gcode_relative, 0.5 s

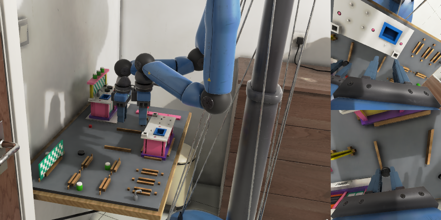R 439 -64 846, 1 0 -100, 0 100 0, 25. L 319 70 918, 0 0 -100, -25 97 0, 41. Base. Camera 36 1354 1536, 14 -91 -40, -98 -18 7

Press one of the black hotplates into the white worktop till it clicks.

T1 G91 G1 X-104.4 Y-2.4 Z45.5 A0.0 B0.0 C0.0 S1.3
T2 G91 G1 X95.1 Y27.1 Z10.5 A0.2 B0.1 C20.5 S40.8
